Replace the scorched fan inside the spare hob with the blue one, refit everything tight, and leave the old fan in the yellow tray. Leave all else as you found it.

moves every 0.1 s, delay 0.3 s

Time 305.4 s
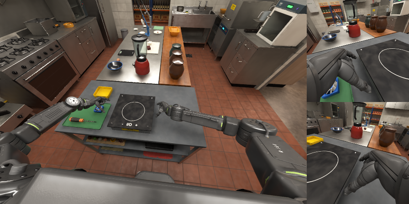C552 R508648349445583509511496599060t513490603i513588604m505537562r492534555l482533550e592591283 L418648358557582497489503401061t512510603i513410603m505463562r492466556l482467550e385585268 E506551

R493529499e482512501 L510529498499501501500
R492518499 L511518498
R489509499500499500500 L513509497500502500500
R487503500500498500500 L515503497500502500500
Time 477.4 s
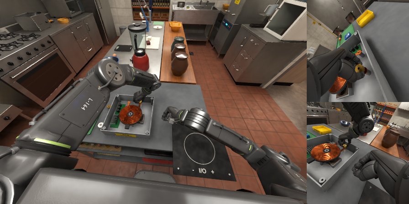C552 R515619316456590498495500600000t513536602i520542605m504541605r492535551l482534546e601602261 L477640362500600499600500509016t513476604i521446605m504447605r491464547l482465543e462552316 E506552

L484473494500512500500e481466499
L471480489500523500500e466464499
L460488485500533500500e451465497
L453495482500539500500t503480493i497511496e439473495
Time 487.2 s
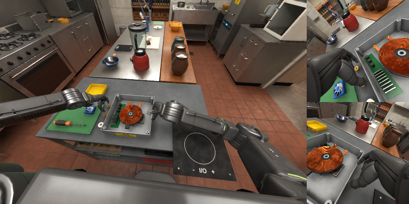C552 R499622327464593499506503600036t513506605i513573605m506536562r492534555l482533550e588596282 L431624341517599496491498400034t513492604i512427605m505463562r491466555l482467550e375553265 E506552

Rm500500501r500500501l500500501e483487512 L512499497499500495500t500499500i500502500
Rt500501500i500499500m499500500r499500500l500500501 L505499498t500501500i500502500m500500501r500500501l500500501
Rr500500499l501500500 Lr500500501l500500501
R501499499i500499500m500500499l500500499 Lt500501500
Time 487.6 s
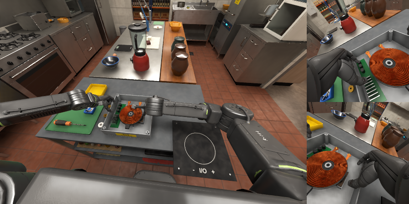C552 R489624334470595500513504599034t513507605i513571605m506536562r492534555l482533549e575584296 L441624339528596494492496400032t513490604i513428605m505463561r491466555l482467549e377554268 E506551

Rm501500500r501500500l500500499
R500505500t500501500i500499500 L501504499
R499517499m500500501r500500501l500500501e497496502 L502516499
R499529499t500501500i500499500m499500500r499500500l501500500e495492505 L504528499
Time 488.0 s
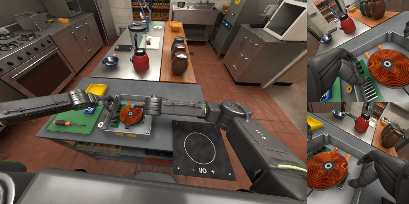C552 R488624334470595500513504599033t513508605i513570605m505536562r492534554l482533549e573582297 L441624339529595494492496400032t512491604i513430605m505463563r491466556l482467550e377554269 E506552

R499536500l500500501e493494504 L505536499
R499536501e492503501 L504537499
R499532500e493509498 L504532499
R498526499 L504525498
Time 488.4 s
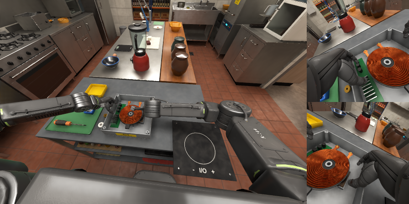C552 R487630334470595501513504599032t513508605i513570605m505536562r492534555l482533550e573582298 L442630340529595494492496400032t512491604i513430605m505463563r491466556l482467550e377555271 E506551

R497519498 L505519498
R495512499 L508513498
R492507500 L510507498
R489503500 L512503498
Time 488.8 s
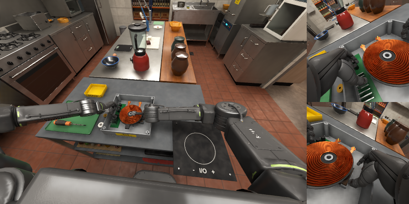C552 R487640335470595500513504599032t513508605i513569605m505536562r491534555l482533550e571583297 L443640339529595494492496400032t512491604i513430605m505463563r491466556l482467550e380558275 E506552

R488501500 L513501498e505501509
R489499500 L512499498e506500510
L509499498
hold
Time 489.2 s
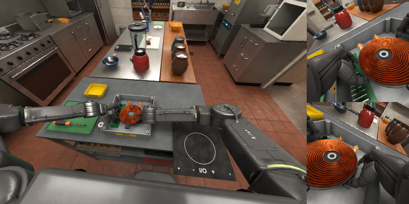C552 R484643335470595500513504599032t513508605i513569605m505536562r491534555l482533550e568585297 L446643339529595494492496400032t512491604i513430605m505463563r491466556l482467550e381560277 E506552

Rt504501500i501500500 Lt505499500
Rt505501500 L504499498500500500500t506499501
Rt506501500i502500500 Lt507499501i502501500
Rt507501500 Lt508499501
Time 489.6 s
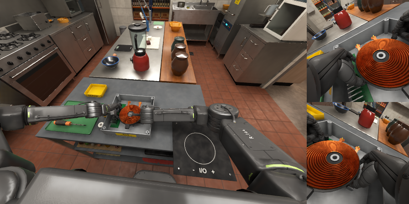C552 R482643335470596500514504599032t509508604i511570605m505536562r491534555l482533550e565586297 L447643339529596494492496400033t508492604i511430605m505463563r491466556l482467550e382560279 E506552

R498497499t507501501 L504497499i503501500
R498494499t508502501i503499500 L504494499t509499500
R498490499t509502501 L504490499t510499501
R498487499 L504487498t510498500i503502501
R498484498t510502501i503499501 L505484498t511498500
R497481498t510502500 L505481498t509500500
R497477498i503499501e498488506 L504477498t505500500i501503500m500500499r500500499l500500499
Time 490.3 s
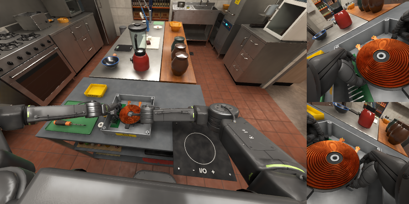C552 R482642335471596500514504599032t509508604i512570605m505536562r491534555l482533550e566585297 L447642339529596494493496400033t509492604i512429605m505463563r491466556l482467550e382560279 E506551

R497473499t506500500i502497500e498483508 L505473498t503500500
R498473499t504499500i501497500l501500499e498479509 L505474498
R498480498t503500500m501500499r500500499 L505481498m500500499r500500499
hold
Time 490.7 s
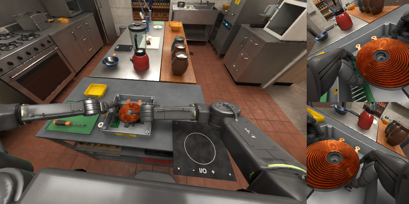C552 R482637335471596500514504599032t510509604i512571605m505536562r491534555l482533550e566583298 L447637339529596494493496400033t510492604i512429605m505463563r491466556l482467550e381558277 E506551

L504494498
R498497499500500500500
hold
hold
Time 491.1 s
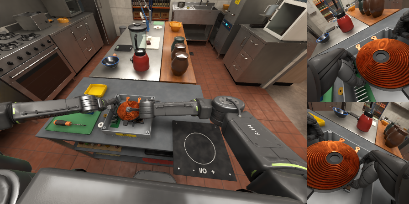C552 R482631335470596501514504599033t509508604i511570605m505536561r491534555l482533549e567578300 L447631339529596494493496400033t508492604i511430605m505463561r491466554l482467549e380556275 E506551

R517498500 L522498500
R536498501 L541498502
R551498503e547493490 L557498503
R558498504e552491486 L563498503
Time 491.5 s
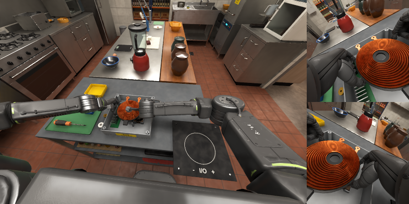C552 R482631335471596500514504599033t508508604i511570605m506536561r491534554l482533549e566578301 L447631339529596494493496400033t508492604i511430605m505463561r491466554l482467549e380555275 E506551

R559498504e551490483 L564498503
R558498504e550489480 L564498503
R557498504e548488478 L563498503501500500500
R558498504e546486476 L564498503
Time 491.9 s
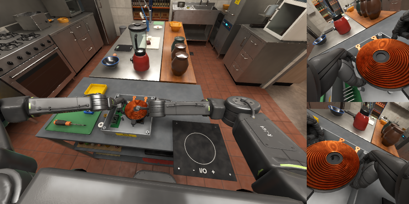C552 R495631336471596501514504599033t508508604i511570605m506536561r491534554l482533549e579576298 L461630340529596494493496400033t508492604i511430605m505463561r491466554l482467549e386557285 E506552

R559498504 L564498503
R559498504 L565497503e551506536
R559498504 L564498503e554506533
R558498504 L564498503e555506529
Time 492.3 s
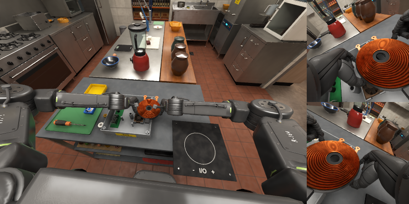C552 R514631338471596501514504599033t508508604i511570605m506536561r491534554l482533549e594573291 L479631342528596494493496400033t508492604i511430605m505463561r491466554l482467549e398560298 E506552

R558498504 L563498503e556507525
R558498504 L563497503e557507521
R557498504 L563498502e557508517
R557497504 L563498503e559507514
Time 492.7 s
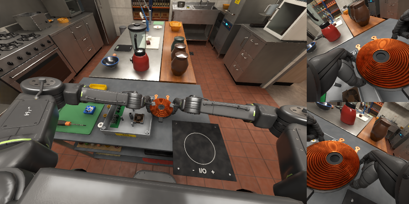C552 R533631340470596501514504599033t508508604i511570605m506536561r491534554l482533549e607569281 L498631343528596495493496400033t508492604i511430605m505463561r491466554l482467549e414563309 E506552

R557498504 L562498503e559507510
R555499504 L560499503e558508506
R548505504 L553504502e552510502
R538512503501499501500 L544512501e545512499
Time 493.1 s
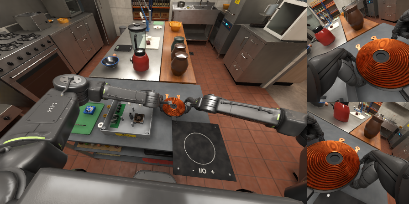C552 R552631341470596500514504599033t508508604i511570605m506536561r491534554l482533549e616565270 L517631345528596495493496400033t508493604i511430605m505463561r491466554l482467549e431565315 E506551

R524524501 L529524500e534517496
R511533500 L517533499e524521494
R502537500 L508538498
R498537499 L504537498
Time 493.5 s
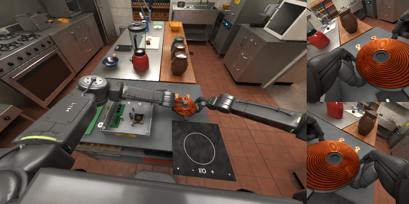C552 R568633343470595501514504599033t508508604i511570605m506536561r491534554l482533549e620562263 L534632347528596495493496400033t508493604i511430605m505463561r491466554l482467549e447568316 E506551

R496531499 L502532497
R496524498 L502524497
R496517499 L502517497
R495512499 L501512498
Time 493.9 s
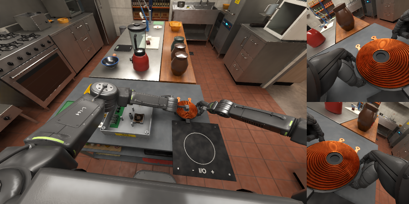C552 R572644343470595501513504599033t508508604i511570605m506536561r491534554l482533549e619566264 L538644347528596495493496400033t508493604i511430605m505463561r491466554l482467549e453574314 E506552

R495509499 L501509498
R495507499 L501507498
L502504498
hold
